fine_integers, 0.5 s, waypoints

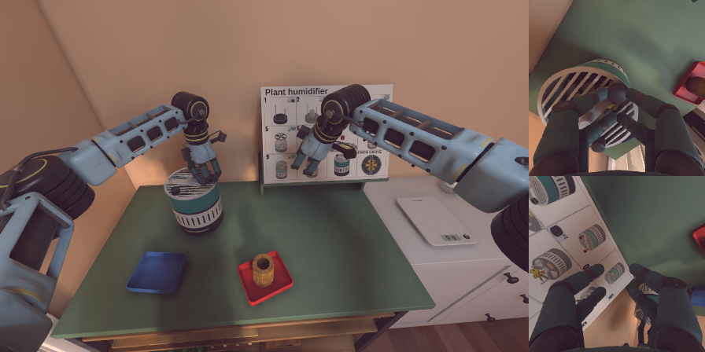R 632 55 1086, 37 31 -88, -93 14 -34, 32, tips 19 -24 131, 19 24 131, -19 24 131, -19 -24 131. L 561 333 1015, -1 0 -100, -46 -89 0, 20, tips 19 17 130, 19 -19 131, -19 -6 127, -19 7 127. Base. Head 16 39. Camera 137 26 1423, 75 22 -63, 28 -96 0
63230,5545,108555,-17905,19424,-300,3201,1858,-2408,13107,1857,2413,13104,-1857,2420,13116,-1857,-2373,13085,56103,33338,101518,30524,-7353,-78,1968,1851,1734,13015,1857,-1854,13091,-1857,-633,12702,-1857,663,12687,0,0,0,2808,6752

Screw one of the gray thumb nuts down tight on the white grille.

63242,5516,108561,-17900,19423,-297,3203,1858,-2412,13105,1857,2418,13099,-1857,2343,13066,-1857,-2334,13060,57477,34432,101592,22809,-21597,-37,518,1852,831,12698,1857,-207,12477,-1857,-311,12489,-1857,233,12482,-5,-2,1,2806,6752
